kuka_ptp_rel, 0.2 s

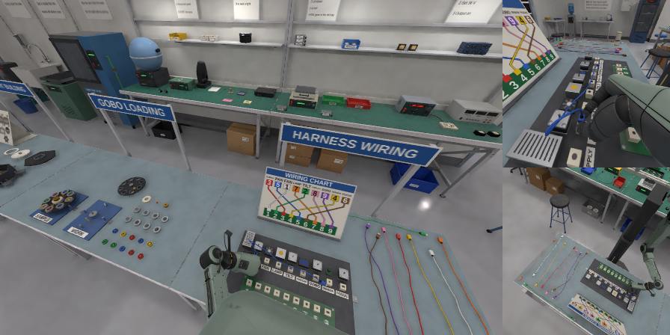R joints 51 -4 97 -48 -96 140, 169 -407 854, -3 -55 -84, -100 5 0, 3, tips 19 40 149, 22 70 151, 8 54 76, -14 52 67. Torso joints 753. Base. Head -68 42. Camera 61 -78 1740, 27 -69 -67, -93 -37 0

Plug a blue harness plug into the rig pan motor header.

PTP_REL {A1 0.13, A2 0.11, A3 -0.43, A4 0.03, A5 0.29, A6 0.14}
GRIP(0.0)
